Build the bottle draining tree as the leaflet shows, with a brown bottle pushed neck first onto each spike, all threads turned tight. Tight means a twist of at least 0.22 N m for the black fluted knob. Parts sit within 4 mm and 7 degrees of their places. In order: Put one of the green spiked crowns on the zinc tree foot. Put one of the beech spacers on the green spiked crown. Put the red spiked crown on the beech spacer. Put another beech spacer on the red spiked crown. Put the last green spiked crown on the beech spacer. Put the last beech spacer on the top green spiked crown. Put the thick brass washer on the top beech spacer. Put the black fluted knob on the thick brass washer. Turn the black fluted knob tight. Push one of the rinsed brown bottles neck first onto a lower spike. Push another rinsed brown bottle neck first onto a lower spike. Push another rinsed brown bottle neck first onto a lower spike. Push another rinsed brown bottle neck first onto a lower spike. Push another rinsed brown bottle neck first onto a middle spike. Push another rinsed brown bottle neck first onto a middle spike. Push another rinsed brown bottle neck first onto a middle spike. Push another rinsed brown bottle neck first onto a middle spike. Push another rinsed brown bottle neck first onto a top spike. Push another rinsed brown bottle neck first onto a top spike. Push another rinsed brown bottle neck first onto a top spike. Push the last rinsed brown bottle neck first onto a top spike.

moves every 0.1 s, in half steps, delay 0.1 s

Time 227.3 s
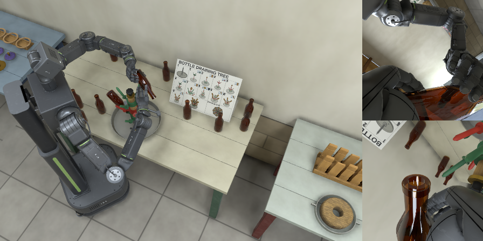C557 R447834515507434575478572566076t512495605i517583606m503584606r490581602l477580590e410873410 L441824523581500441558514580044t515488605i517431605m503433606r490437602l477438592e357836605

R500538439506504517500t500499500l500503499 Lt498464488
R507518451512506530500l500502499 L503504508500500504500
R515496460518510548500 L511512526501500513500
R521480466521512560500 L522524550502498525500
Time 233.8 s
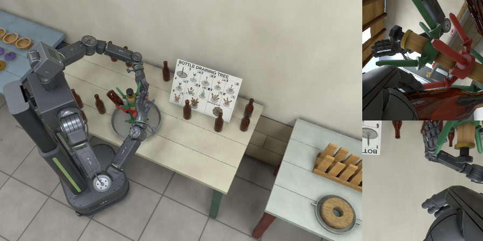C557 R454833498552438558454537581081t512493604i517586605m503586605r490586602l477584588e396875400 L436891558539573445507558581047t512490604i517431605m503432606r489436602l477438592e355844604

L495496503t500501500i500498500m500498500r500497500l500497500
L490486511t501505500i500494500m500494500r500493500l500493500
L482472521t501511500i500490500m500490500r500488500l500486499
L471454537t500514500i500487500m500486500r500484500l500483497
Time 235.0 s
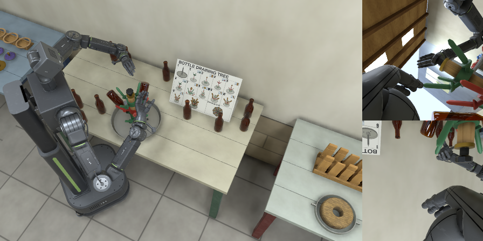C557 R454833498552438558454537581081t512493604i517586605m503586605r490586602l477584588e395875400 L415878579554550432492584554081t513511603i517415605m503410605r489410603l476413586e327844614

L392514598417446500500
L392522598418444502500
L393528597419444503500e398532472
L393534597422442507500e394538463
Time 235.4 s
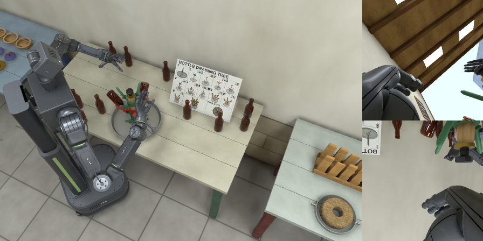C557 R454833498552438558454537581081t512493604i517586605m503586605r490586602l477584588e396875400 L398878596574518435482598507081t513511603i517414605m503410605r489410603l477412586e309848612

L394538595422442507500e395534457
L397544595423442508500e408524459
L400548593422442507500e421518460
L406556594422442507500e430516459
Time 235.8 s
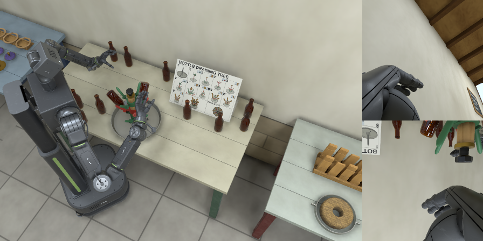C557 R454833498552438558454537581081t512493604i517586605m503586605r490586602l477584588e396875400 L382883612591498458483590459081t513511603i517414605m503410605r489410603l477412586e292853606

L411564591422440507500e435520456
L418574591419442506500e440528450
L422582591419442506500e443534443
L429590590418442504500e453536444
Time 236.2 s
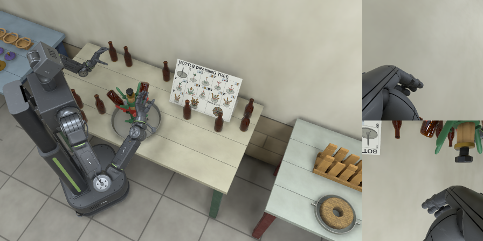C557 R454833498552438558454537581081t512493604i517586605m503586605r490586602l477584588e396875400 L368891629599491492499562422081t513511603i517414605m503410605r489410603l477412586e281856600

L433596589419444503500
L442594581426448502500
L452586570434454504500
R500502500 L465568553450466503500
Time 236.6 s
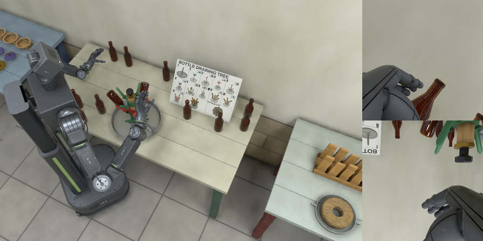C557 R454833498552438558454537581081t512493604i517586605m503586605r490586602l477584588e396875400 L357906644597497525525523406081t513511603i517414605m503410605r489410603l477412586e276862592

L476550536464476503500
L484530520478486502500
L492516510
L497508502496496500500
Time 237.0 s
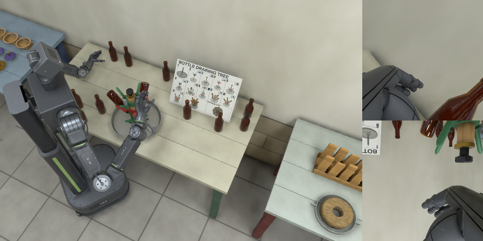C557 R454833498552438558454537581081t512493604i517586605m503586605r490586602l477584588e396875400 L353915652592505539539502408081t513511603i517414605m503410605r489410603l477412586e276864591

hold
hold
hold
hold
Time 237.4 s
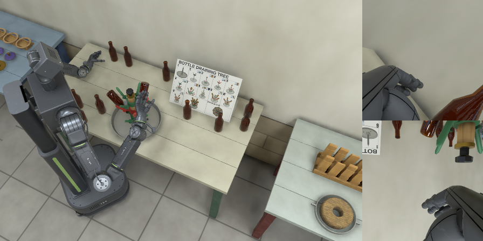C557 R454833498552438558454537581081t512493604i517586605m503586605r490586602l477584588e396875400 L352916653591506541541500409081t513511603i517414605m503410605r489410603l477412586e276864590

hold
L500504500
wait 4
L524502511t500491501i501502500m500505500r500503500l500503502
L549504521t500490501i501503500m500506500r500509500l500507504
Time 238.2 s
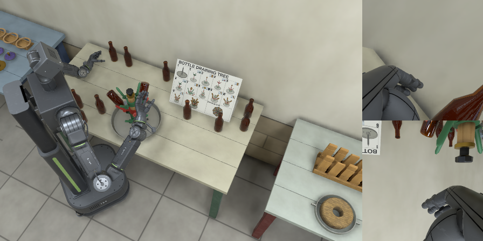C557 R454833498552438558454537581081t512493604i517586605m503586605r490586602l477584588e396875400 L352916653591506541541500409081t513511603i517414605m503410605r489410603l477412586e276864590

L571506531i500502500r500510499l500507504
L581508534t499496500i500499499m500506500r500503499l500504502
L574508532i500497498m500505500r500502500l500502501
L561506526i500497498r500501500
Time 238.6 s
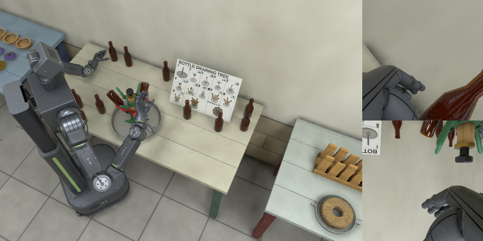C557 R454833498552438558454537581081t512493604i517586605m503586605r490586602l477584588e396875400 L362917657591506541541500409070t513501604i517421607m503417605r489420602l477419589e283870590

L542504518t500496501i500494499m500500501
L525504510t501489501i500498499m500502500
Lt501500500i500497498m500501500
L506502501t500503500i500501499
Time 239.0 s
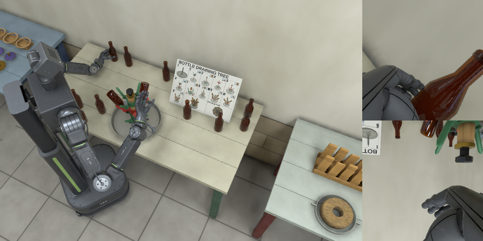C557 R454833498552438558454537581081t512493604i517586605m503586605r490586602l477584588e396875400 L370917661591506541541500409066t512497605i517418606m503420606r489421602l477419590e290874590

Li500502499
Li500503500
hold
hold
L500502500t500495500i500505500m500506500r500506500l500505502
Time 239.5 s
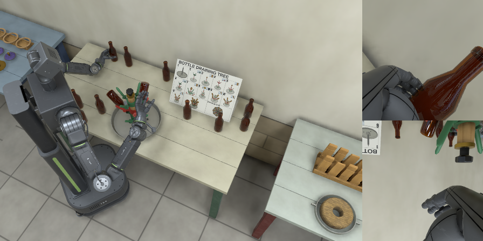C557 R454833498552438558454537581081t512493604i517586605m503586605r490586602l477584588e396875400 L371917661591506541541500409067t513500605i517421605m503421605r489421602l477419590e291875590

L501502502t500490500i500511500m500511500r500512500l500510502
Lt500489500i500511500m500512500r500512500l500511502
Lt500490500i500511500m500512500r500512500l500511500
Lt500490500i500511500m500511500r500501500l500510500
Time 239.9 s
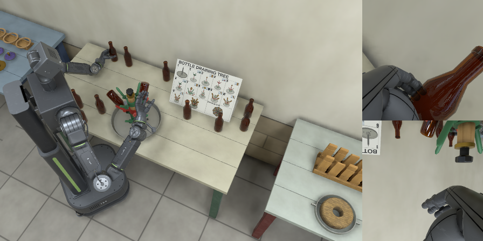C557 R454833498552438558454537581081t512493604i517586605m503586605r490586602l477584588e396875400 L371917661591507541541500409048t513492605i517431605m503431605r489431602l477430592e291875590

Lt500494500i500502500m500500499r500501500l500503500
Lt501479497i500506499m500502499r500502500l500501500
Lt503465491i500512497m500505498r500504499
Lt503464490i500516497m501508498r501505499
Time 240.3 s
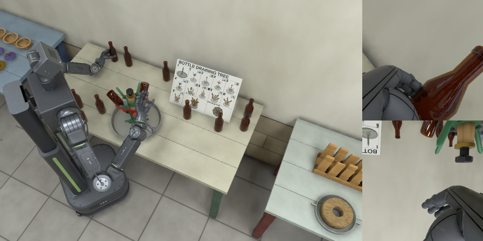C557 R454833498552438558454537581081t512493604i517586605m503586605r490586602l477584588e396875400 L372917661591507541541500409045t513491605i517434606m503433605r489432602l476434592e291875590

Lt502463488i500520495m501513497l501503500
Li500521495
Lt500465489
L499492498
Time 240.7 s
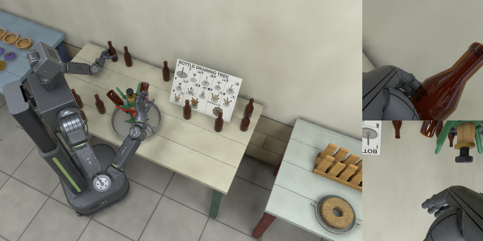C557 R454833498552438558454537581081t512493604i517586605m503586605r490586602l477584588e396875400 L371917661591507541541500409043t514489605i518434605m504433605r490433602l477435592e291875590

L499474498i499520496e484480512
L496450498
L487432494
L474424485
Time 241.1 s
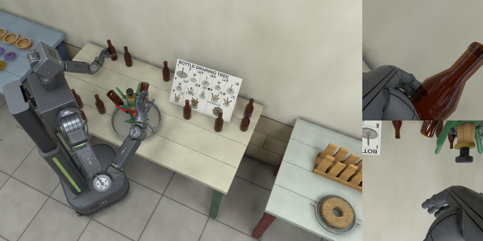C557 R454833498552438558454537581081t512493604i517586605m503586605r490586602l477584588e396875400 L371913661591507541541500409043t514489605i518434605m504434605r490433602l477435592e289872592

L457426477
L445432468
L437442464e443406522
L441454466e453410520
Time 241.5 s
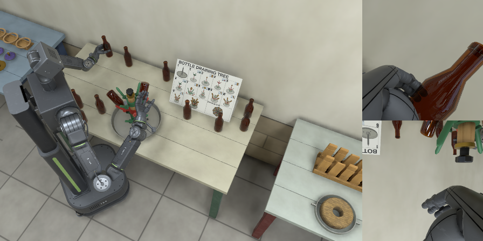C557 R454833498552438558454537581081t512493604i517586605m503586605r490586602l477584588e396875400 L364901657591507541541500409043t514489605i518434605m504434605r490433602l477435592e279861595

L454466472e471428518
L471480480t500463488l502502500
hold
hold
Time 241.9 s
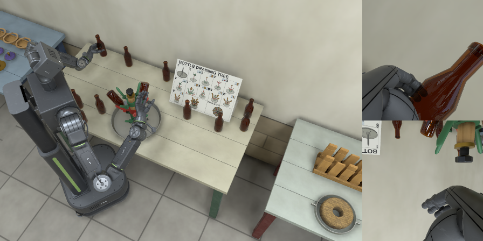C557 R454833498552438558454537581081t512493604i517586605m503586605r490586602l477584588e396875400 L357895653591507541541500409043t514489605i518434605m504434605r490433602l477435592e273849598

L497498499
hold
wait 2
B499497504
B499491511
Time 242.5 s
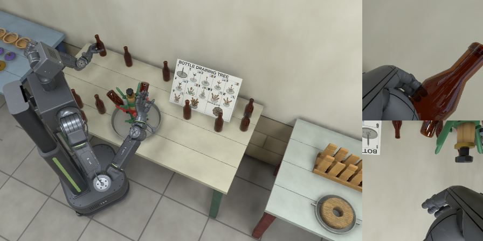C557 R454833498552438558454537581081t512493604i517586605m503586605r490586602l477584588e396875400 L356895653591506541541500409043t514489605i518434605m504434605r490433602l478435592e272848598

Lt499464488l500502500 B498484520
B497477528
B497470535
B496465542
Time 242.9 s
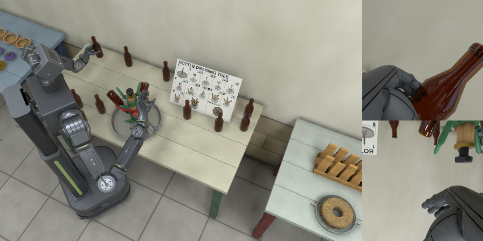C557 R456833500549438561450537578081t512493604i517586605m503586605r490586602l477584588e403875398 L349895649589507546546500411043t512490604i518435605m504434605r490433602l477435592e269848589

B496459550
B496454556
B496449562
Lt502463489i500518496r500505500 B495445567
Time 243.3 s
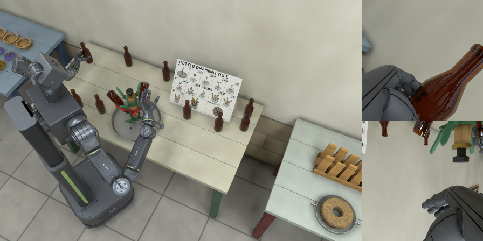C557 R459833502539438568439537570081t512493604i517586605m503586605r490586602l477584588e422875394 L332895634581506558558500419043t512490604i518435605m504434605r490433602l477434592e261848564

B495441572
B495438575
B496435579
B496433581
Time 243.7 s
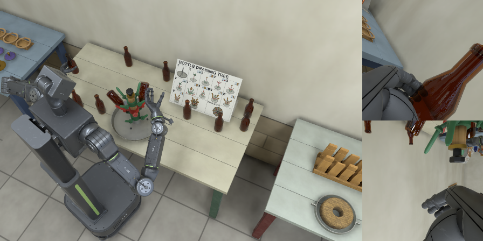C557 R464833507524438574426537556081t512493604i517586605m503586605r490586602l477584588e450875394 L312895609567506574574500433043t512490604i518435605m504434605r489433602l477434592e257848525

B495432583
B495431583
B495431583
B495432582
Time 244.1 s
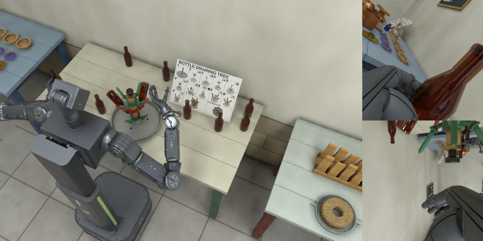C557 R468833514505438578414537535081t512493604i517586605m503586605r490586602l477584588e483875401 L295895576547506588588500453043t512490604i518435605m504434605r489433602l477434592e263848481

B496434581
Lt503463489 B496436578
B495438575
B495442570
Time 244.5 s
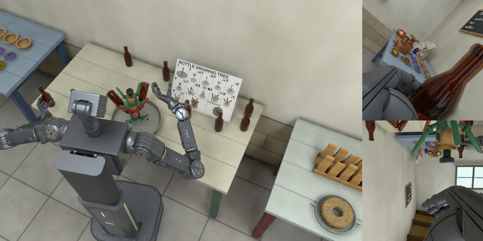C557 R470833522486438577408537514081t512493604i517586605m503586605r490586602l477584588e512875416 L288895540524506597597500476043t512490604i518435605m504434605r489433602l477434592e280848440

B496446566
B496450560
B496455554
B496461548
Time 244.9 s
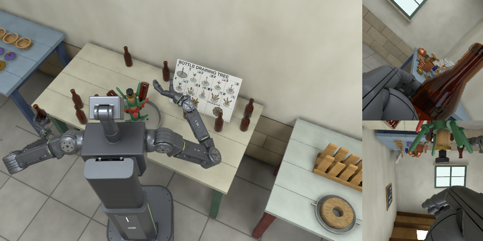C557 R471833529471438573407537495081t512493604i517586605m503586605r490586602l477584588e533875433 L289895510504506600600500496043t513490604i518435605m504434605r489433602l477435592e300848411

B496467541
B497473533
B498479525
B498486518
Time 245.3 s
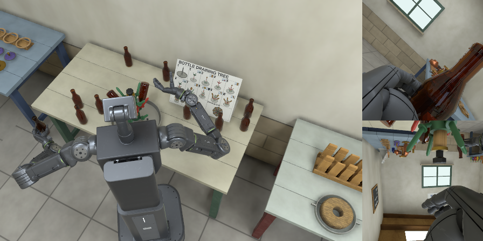C557 R470833533462438568409537483081t512493604i517586605m503586605r490586602l477584588e544875446 L292895491491506599600500509043t513490604i518435605m504434605r489433602l477435592e316848394

B499492510
hold
hold
hold
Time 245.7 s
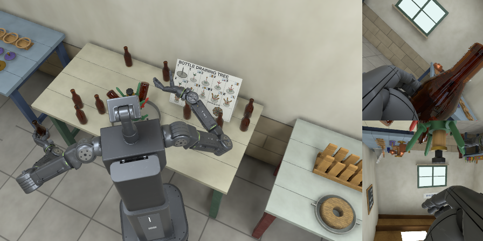C557 R470833534460438567409537480081t512493604i517586605m503586605r490586602l477584588e546875450 L293895486488506599599500512043t513490604i518435605m504434605r489433602l477435592e321848390

hold
hold
L519510504496510505500
L538522512491522513500
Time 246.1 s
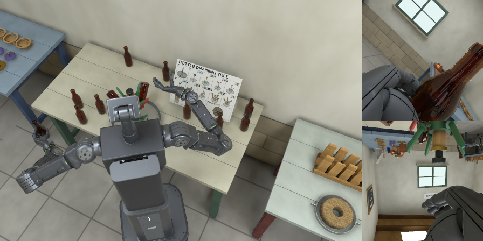C557 R470833534460438567409537480081t512493604i517586605m503586605r490586602l477584588e546875450 L293895486488506599599500512043t513490604i518435605m504434605r489433602l477435592e321848390

L567538520485540521500
L592550527480552529500
L617556528478562537500
L633556528480568543500
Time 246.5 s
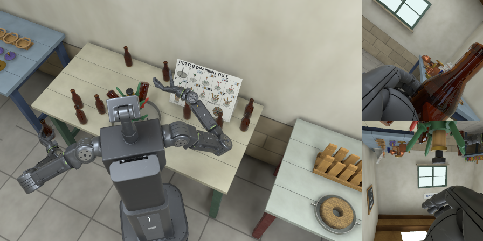C557 R470833534460438567409537480081t512493604i517586605m503586605r490586602l477584588e546875450 L302900489504513599599510494043t513490604i518435605m504434605r489433602l477435592e321850391

L644552523483570548500
L651548519488568552500t503463489i499518496r501506499
L655540509492568559500
L656532501498568565500
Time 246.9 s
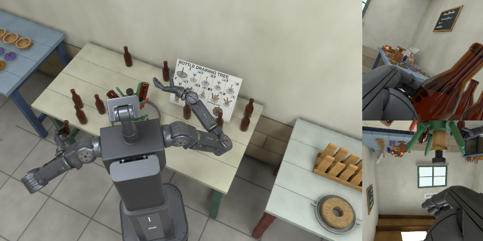C557 R470833534460438567409537480081t512493604i517586605m503586605r490586602l477584588e546875450 L326909494535528590585532458043t513490604i518435605m504434605r490433602l477435592e323856393

L655522488507566571500
L652514478513564574500
L644504466520560577500
L638496461524556579500e492492510
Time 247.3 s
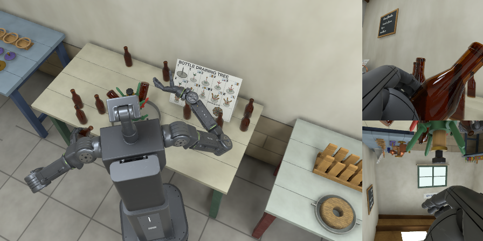C557 R470833534460438567409537480081t512493604i517586605m503586605r490586602l477584588e546875450 L352914492551544574546559434043t514490604i518435605m504434605r490434602l477435592e325859395

L631490456529552581500
L625486455535550582500
L619480456539546582500
L615476458544542581500
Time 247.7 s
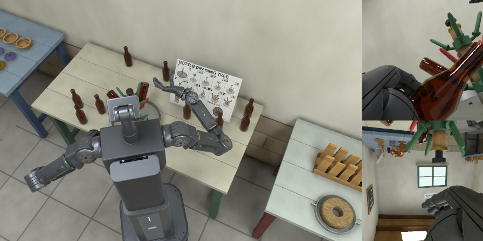C557 R470833534460438567409537480081t512493604i517586605m503586605r490586602l477584588e546875450 L373913486548556567495578438043t514490604i518435605m504434605r490434602l477436592e324858395

L610472464547538582500
L606470469549534582500t500462489m500510498l500502500
L604466477553532580500
L601462484554528579500
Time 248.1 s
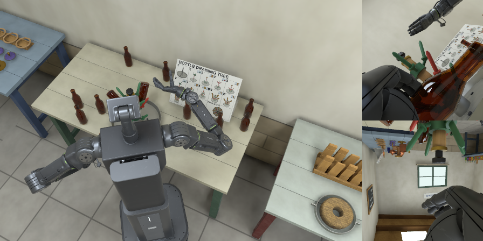C557 R470833534460438567409537480081t512493604i517586605m503586605r490586602l477584588e546875450 L391909480536559572446576464043t515490605i518435605m504435605r490434602l477436592e325859393

L601458496556526578500
L603456506559522579500
L607454520560520578500
L610450533562516577500
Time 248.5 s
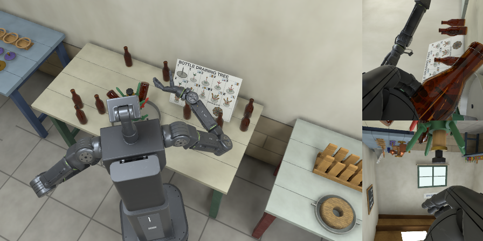C557 R470833534460438567409537480081t512493604i517586605m503586605r490586602l477584588e546875450 L408903479523548585414550495043t515490605i518435605m503434605r490434602l477436592e330866391

L616446545564514576500t499463489
L619442555566512575500
L623436565566510572500
L625434571566508567500e605582618
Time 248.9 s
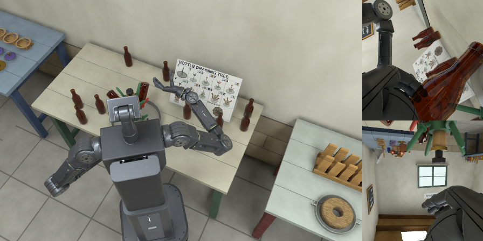C557 R470833534460438567409537480081t512493604i517586605m503586605r490586602l477584588e546875450 L426894486514523596401507513043t515490605i518435605m503434605r490434602l477436592e342881399

L627432574564504561500e614570625
L624432573561504556500t498463488m501511497e616552625
L611436565554502549500e605534618
L594444557544502541500
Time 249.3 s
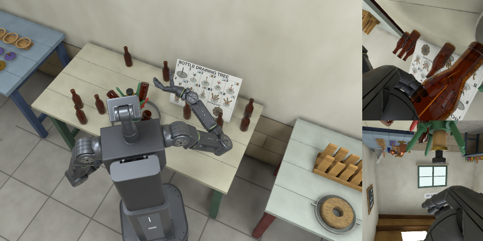C557 R470833534460438567409537480081t512493604i517586605m503586605r490586602l477584588e546875450 L446883499514492599406467510043t514490605i518435605m503434605r490434602l477436592e359893418

L568464545534500531500
L541484536525502522500
L516506525516502514500
L499518517
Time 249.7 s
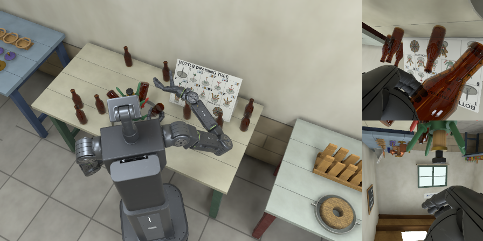C557 R470833535460438567409537480081t512493604i517586605m503586605r490586602l477584588e546875450 L459875507517474595415448501043t514490604i518435605m504434605r490434602l477436592e371895431

L492518510504500502500
hold
hold
hold
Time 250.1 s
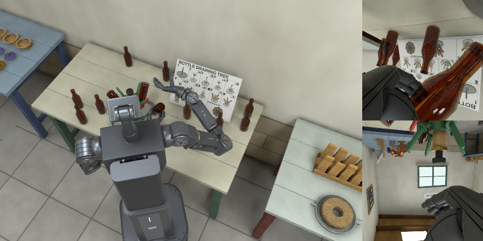C557 R470833535460438567409537480081t512493604i517586605m503586605r490586602l477584588e546875450 L459877509518471594416445499043t514490604i518435605m504434605r490434602l477436592e371895432

hold
L500504500
L497508502501500502500
L496510505502500503500
L493512504t498463489m500511497l501502500
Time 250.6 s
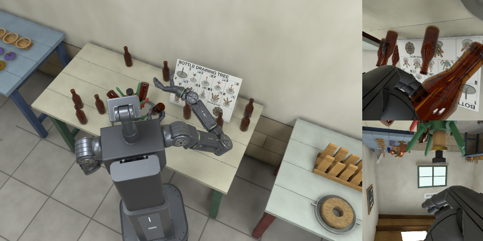C557 R470833535460438567409537480081t512493604i517586605m503586605r490586602l477584588e546875450 L459878510518471594417445499043t514490604i518435605m504434605r490434602l477436592e371895432

L493512504
L492514503
L492514503
L492514503
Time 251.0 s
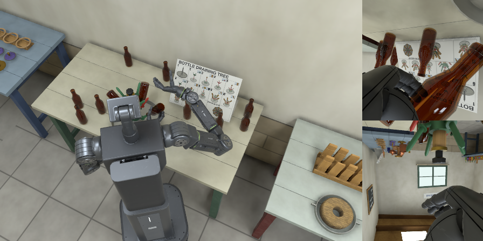C557 R470833535460438567409537480081t512493604i517586605m503586605r490586602l477584588e546875450 L458880511519470594417444499043t513490605i518435605m504434605r490433602l477435592e370895432

L492514503
L489514502
L491510501
hold
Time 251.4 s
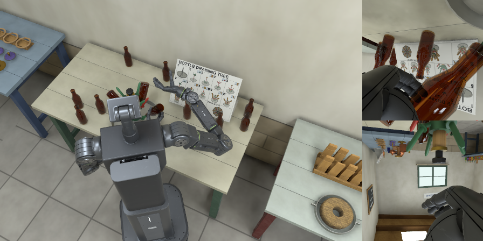C557 R470833535460438567409537480081t512493604i517586605m503586605r490586602l477584588e546875450 L457882511519470594417444499043t513490605i518435605m504434605r490433602l477435592e369895431

L497504499
hold
hold
hold
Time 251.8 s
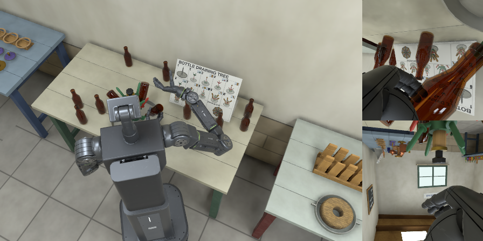C557 R470833535460438567409537480081t512493604i517586605m503586605r490586602l477584588e546875450 L456883511519470594417444499043t513490605i518435605m504434605r490433602l477435592e368895431

L489518505
L476538510
L466556517
L461562517
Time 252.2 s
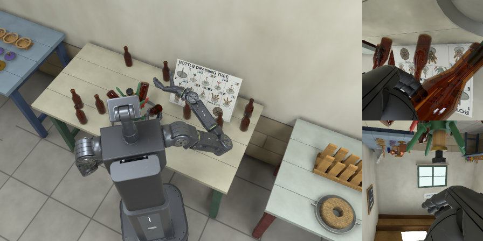C557 R470833535460438567409537480081t512493604i517586605m503586605r490586602l477584588e546875450 L454886513519470594417444499043t513490605i518435605m504434605r490433602l477435592e367895430

L465556515
L473544510
L483526506
hold
